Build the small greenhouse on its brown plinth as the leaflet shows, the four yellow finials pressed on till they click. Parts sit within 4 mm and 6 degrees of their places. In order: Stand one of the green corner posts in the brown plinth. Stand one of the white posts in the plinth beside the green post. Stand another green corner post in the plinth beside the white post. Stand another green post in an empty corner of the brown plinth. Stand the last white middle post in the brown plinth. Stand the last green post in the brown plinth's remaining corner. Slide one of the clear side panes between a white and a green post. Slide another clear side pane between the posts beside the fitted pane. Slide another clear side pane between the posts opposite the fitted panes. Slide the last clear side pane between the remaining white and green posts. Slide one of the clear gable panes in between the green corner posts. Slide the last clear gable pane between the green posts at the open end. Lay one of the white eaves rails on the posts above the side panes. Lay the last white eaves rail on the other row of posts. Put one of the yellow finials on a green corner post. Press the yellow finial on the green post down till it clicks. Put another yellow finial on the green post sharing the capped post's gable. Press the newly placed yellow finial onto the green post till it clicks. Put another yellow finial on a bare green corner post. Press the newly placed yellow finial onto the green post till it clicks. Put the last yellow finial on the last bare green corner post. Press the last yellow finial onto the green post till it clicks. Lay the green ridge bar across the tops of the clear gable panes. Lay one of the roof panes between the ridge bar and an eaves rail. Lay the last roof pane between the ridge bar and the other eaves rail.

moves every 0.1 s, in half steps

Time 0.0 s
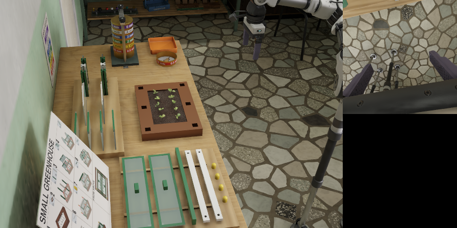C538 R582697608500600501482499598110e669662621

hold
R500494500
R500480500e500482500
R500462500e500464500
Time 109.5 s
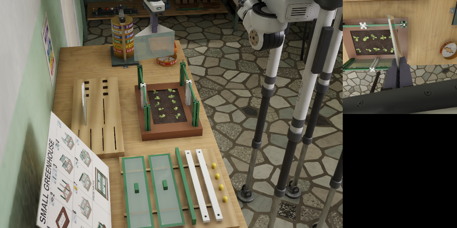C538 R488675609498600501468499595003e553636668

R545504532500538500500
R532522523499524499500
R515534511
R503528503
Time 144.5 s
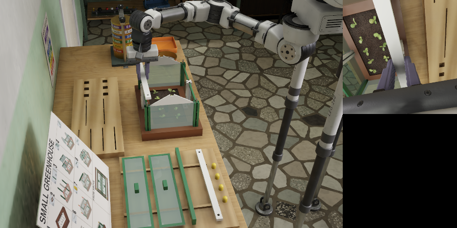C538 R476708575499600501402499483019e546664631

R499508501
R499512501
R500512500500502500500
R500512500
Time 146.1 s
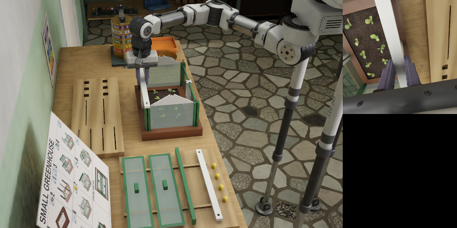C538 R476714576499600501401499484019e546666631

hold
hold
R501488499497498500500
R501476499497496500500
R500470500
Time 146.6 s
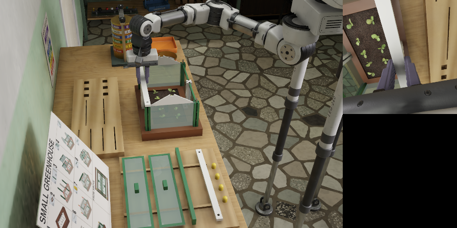C538 R476712576499600500401499483019e547666632

R501474499500498500500
R501482499
hold
hold
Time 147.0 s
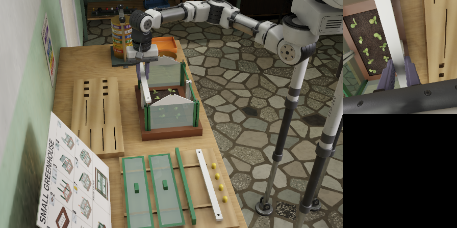C538 R476708575499600500402499482019e547664631

hold
R500502500
R500508503
R500512503500502500500
R500512503
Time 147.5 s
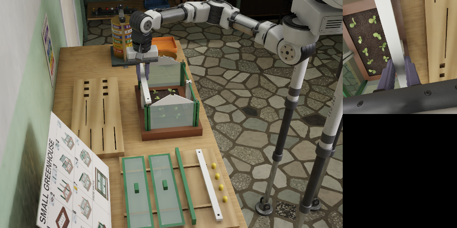C538 R476710576499600500402499482019e547665632

R500512500500504500500
R500512500
R500514500503504500500
R499516501e499498499
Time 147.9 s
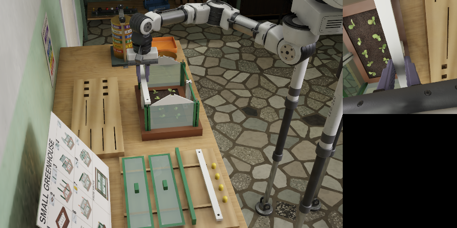C538 R476712576499600499401499484019e547667632

R499514501e499498499
R500514503e500498500
R501516501
R500516500
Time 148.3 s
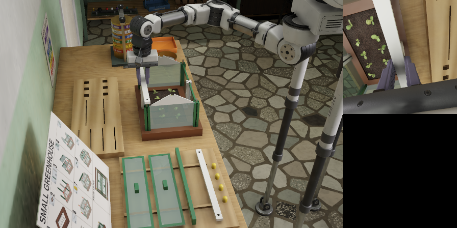C538 R476714576499600499401499485019e547667632

R500500500500500500500
R499500501501500499500
hold
hold
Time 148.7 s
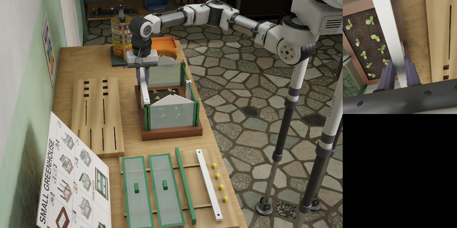C538 R476714576499600500401499485019e547667632

R500500500501500501500
R500500500
hold
R500492500503498500500
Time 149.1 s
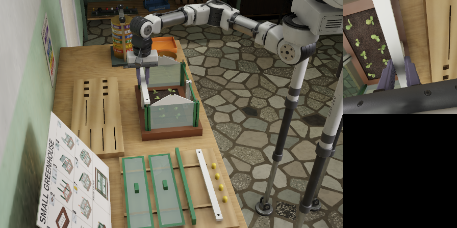C538 R476714576499600500401499485019e547667632

R500480500503496500500
R499470499501494501500
R500470497
R500480497
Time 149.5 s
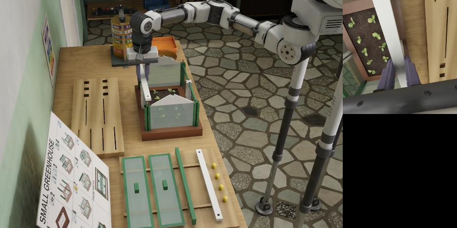C538 R476709576498600501402498482019e547665632

R501490499
hold
hold
hold
R500504500
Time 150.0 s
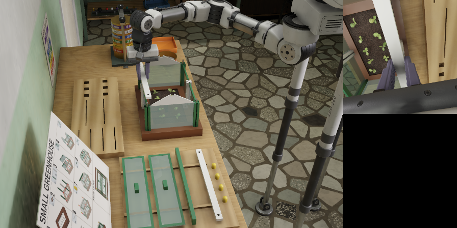C538 R476708576498600501402498482019e547664631

R499508499500502500500
R499512499
R499512499499502499500
R501512499
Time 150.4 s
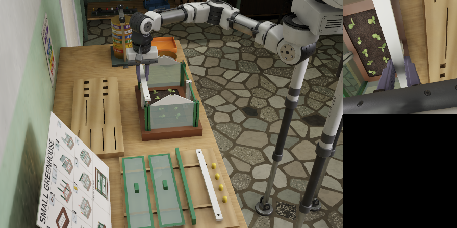C538 R476710576499600501401499483019e547665631

R501512499500502500500
R501514499
R499516499
R499516499496502498500
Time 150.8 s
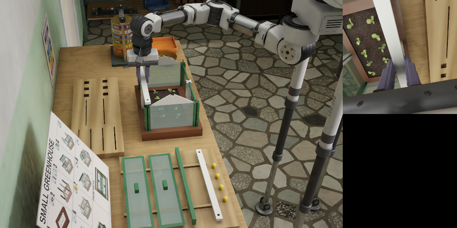C538 R476712575498600502401498484019e546666631

R500500500500500500500
R500500500499500499500
hold
hold
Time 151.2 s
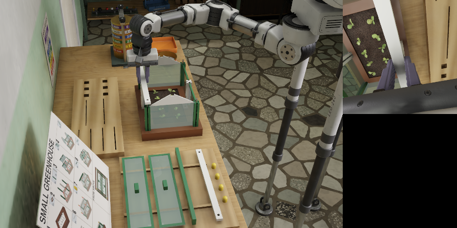C538 R476712575499600502401499484019e546666631

hold
hold
R500488500
R500480500497498500500
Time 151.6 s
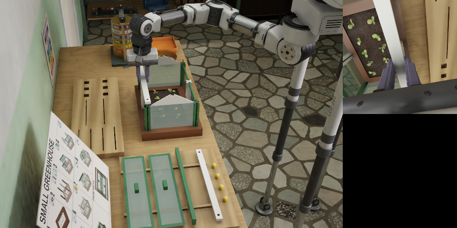C538 R476711575499600501401499484019e546666631

R501482501
R501492501500498500500
hold
hold
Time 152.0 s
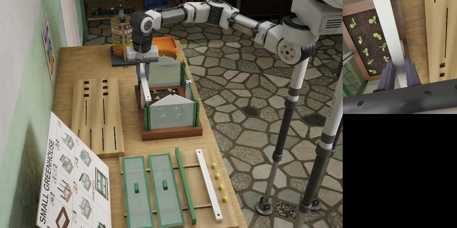C538 R476709576499600501402499483019e546665631

hold
R500504500
R500508500
R500512500500502500500
R500512500
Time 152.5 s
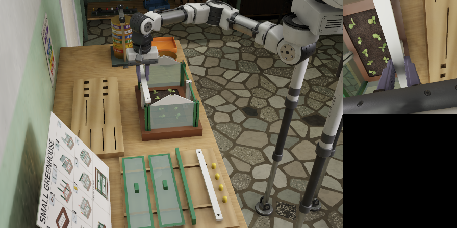C538 R476711575499600501401499483019e546666631

R500512500500502500500
R500512500500502500500
R500512500
R499514499497502500500
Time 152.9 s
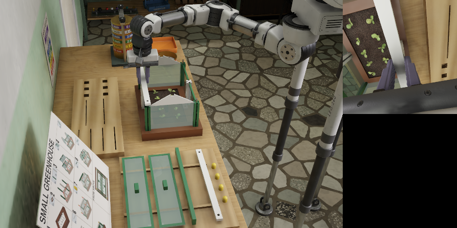C538 R476713576498600502401499484019e546667631

R499514499
R500514500
R500514500
R500500500500500500500
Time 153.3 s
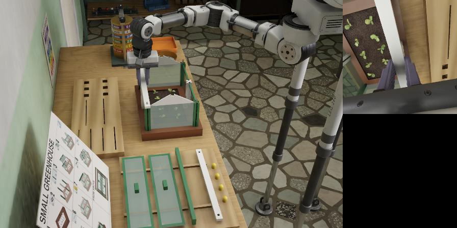C538 R476714576498600502401498485019e546668631

R500500500499500499500
hold
hold
hold
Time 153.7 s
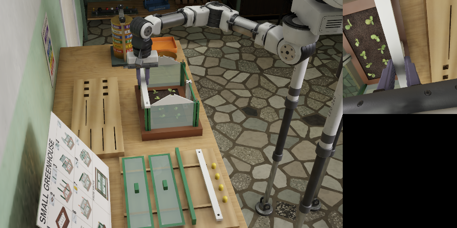C538 R476714576499600501401499485019e546669632

hold
hold
R500502500496500498500
R501506499490500498500
R500510500489500500500
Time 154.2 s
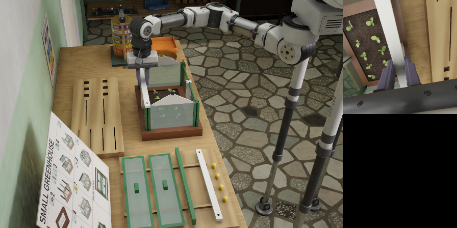C538 R476715575500600497401499485019e547670632

R500510500
hold
R500508500
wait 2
R501504501
R501502501500500497510
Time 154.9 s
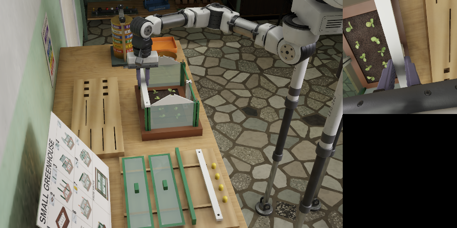C538 R476715575499600495401498485019e547671633

R499502501501500499509
hold
R500502500500500500500
hold
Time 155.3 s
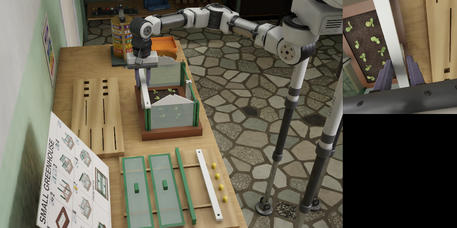C538 R476716576499600496401499485028e547671633

hold
hold
hold
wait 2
R500496500
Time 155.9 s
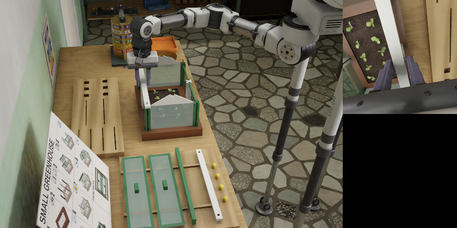C538 R476715576499600496401499485028e547671633

R500478500
R501456499
R515440481e499464496
R531440457
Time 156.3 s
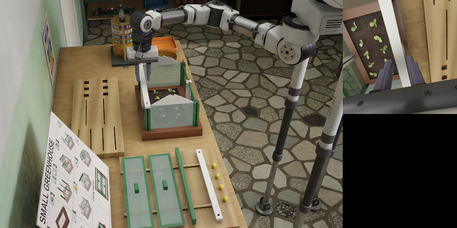C538 R476710575499600496401499485028e547667632

R548458431506500500500
R559480416508500500500
R565492408e480482472
R566492406e481484474
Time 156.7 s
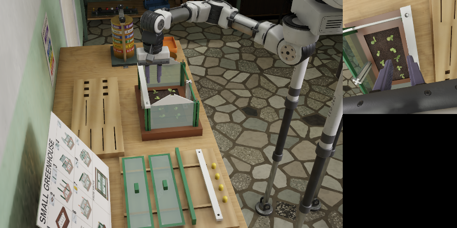C538 R488702559499600500401499485028e544663628

R566492406e479490471
R566492406e475492464
R565494408e473490459
R565492408e471486451
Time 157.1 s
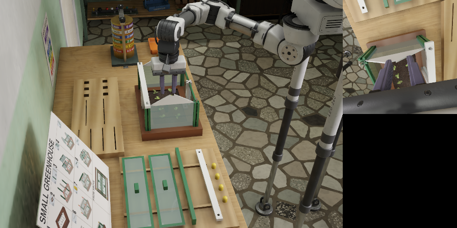C538 R502701540499600500401499485028e539660621

R566492406500500500500e468486442
R566492406e469486436
R563492406e470484432
R563494406e472484428
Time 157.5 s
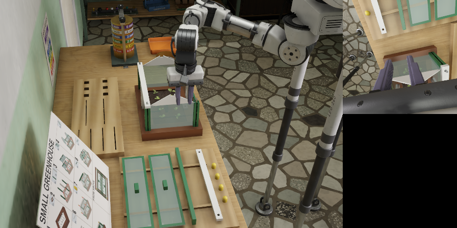C538 R515699521498600500401498485028e533657609

R565504408e473486424
R563518412
R553548427
R538580446
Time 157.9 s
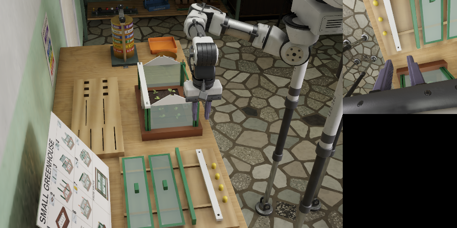C538 R527703504499600500401499485028e528656594

R520602471e487548474
R508610488e492550491
R503608497e496548501
R501602499
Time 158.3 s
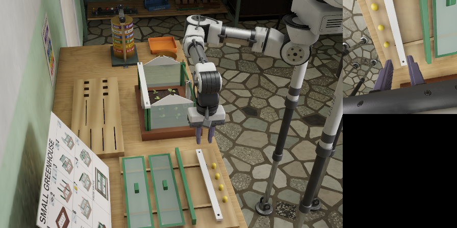C538 R530724500499600500401499485028e526666590

R500582500
R500560500
R500532503
hold
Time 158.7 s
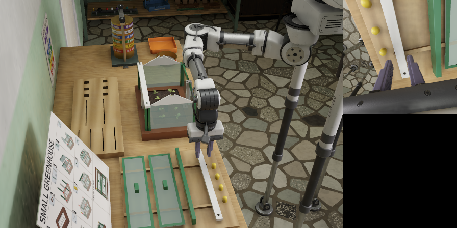C538 R530737500499600499401499485028e526673590

hold
hold
R502502479
R506504454
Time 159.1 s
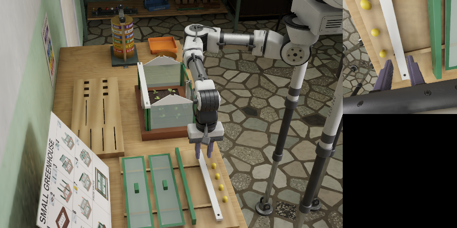C538 R530738497499600499401499485028e526674590

R510508425e489500423
R512512413e491498410
R512518416
R511526430
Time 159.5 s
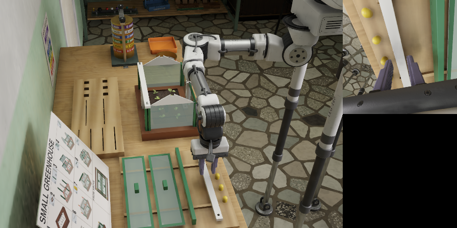C538 R533741481499600500401499485028e524675573

R505536458
R501540483
R499528499
hold
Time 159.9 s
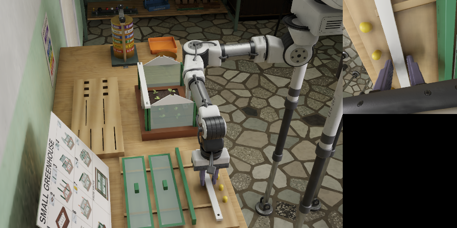C538 R533747477499600499401499485028e524679567

R500500500
R500498500500500500472
hold
hold
R500500500
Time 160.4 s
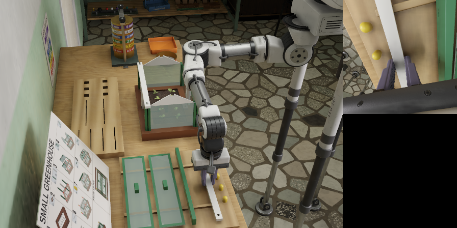C538 R533747477499600499401499485020e524679567

hold
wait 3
R500476500
R500450500
R500418500e499454501
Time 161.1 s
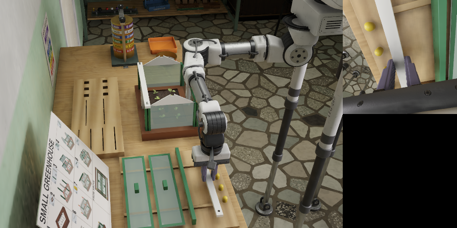C538 R533741477499600499401499485019e524677568

R501400501
R500386503
R500386508e503444506
R496392528e505440526
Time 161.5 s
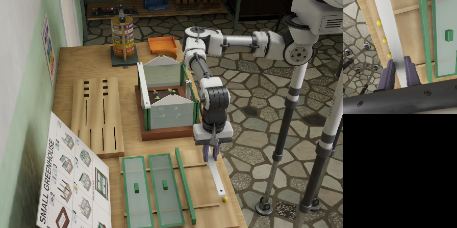C538 R533718479499600499401499485019e524666569

R494406552
R491436582503498500500
R489464603503496500500
R487486613e515498611
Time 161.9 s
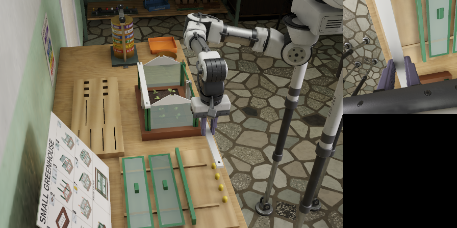C538 R531706496498600500401498483019e526659583

R487498616e524500617
R487502616
R487504616
R487502616
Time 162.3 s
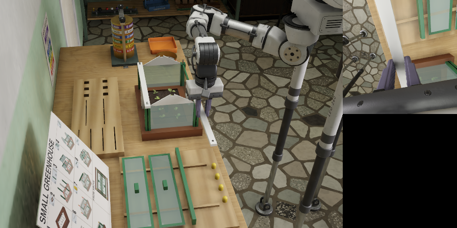C538 R528707519498600500401499483019e531661606

R487502616e552514607
R487502616e561510604
R487502616500500500500e569510602
R487502616e581484597
